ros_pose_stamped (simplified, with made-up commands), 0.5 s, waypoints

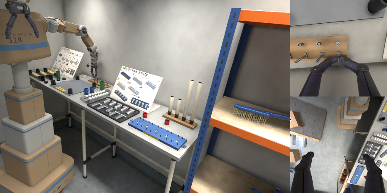R 363 -188 533, 0 0 -100, 0 100 0, 126, tips 0 -74 146, 0 74 147. L 86 718 50, 0 -1 -100, -96 28 0, 1, tips 0 9 145, 0 -8 146. Base. Camera 1274 -826 670, -32 86 -39, 91 39 10
right_pose: {position: {x: 0.3634, y: -0.1877, z: 0.5326}, orientation: {x: 0.000, y: -1.000, z: 0.000, w: 0.001}}
right_gripper: {position: 0.1261}
right_thumb: {thumb_x: 0.0000, thumb_y: -0.0744, thumb_z: 0.1461}
right_index: {index_x: 0.0000, index_y: 0.0736, index_z: 0.1467}
left_pose: {position: {x: 0.0856, y: 0.7182, z: 0.0504}, orientation: {x: 0.601, y: -0.799, z: 0.001, w: 0.003}}
left_gripper: {position: 0.0012}
left_thumb: {thumb_x: 0.0000, thumb_y: 0.0093, thumb_z: 0.1454}
left_index: {index_x: 0.0000, index_y: -0.0085, index_z: 0.1459}
base: {forward: 0.0000, left: 0.0000, turn_left: 0.000}

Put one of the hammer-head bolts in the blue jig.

right_pose: {position: {x: 0.3634, y: -0.1877, z: 0.5325}, orientation: {x: 0.000, y: -1.000, z: 0.000, w: 0.000}}
left_pose: {position: {x: 0.0919, y: 0.7120, z: 0.0849}, orientation: {x: 0.601, y: -0.799, z: 0.001, w: 0.003}}
left_gripper: {position: 0.0000}
left_thumb: {thumb_x: 0.0000, thumb_y: 0.0034, thumb_z: 0.1431}
left_index: {index_x: 0.0000, index_y: 0.0008, index_z: 0.1419}
base: {forward: 0.0000, left: 0.0001, turn_left: -0.001}
